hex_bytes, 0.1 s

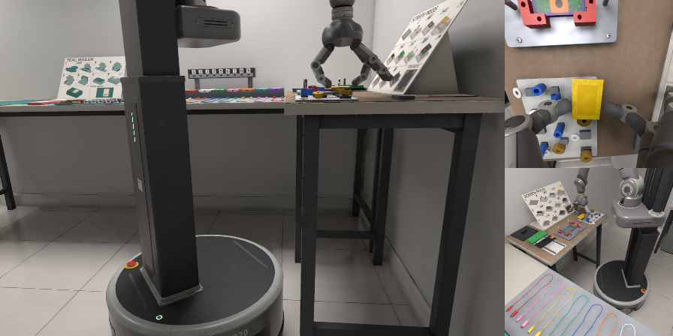R 263 20 1021, 4 100 -1, 98 -4 -20, 56, tips 0 -41 164, 30 125 157, 0 38 166, -30 124 157. Base. Camera 909, -1 26 97, 100 2 0

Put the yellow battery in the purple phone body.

7FD7FB805800800800A21800800800800800800800800800800800800800800800
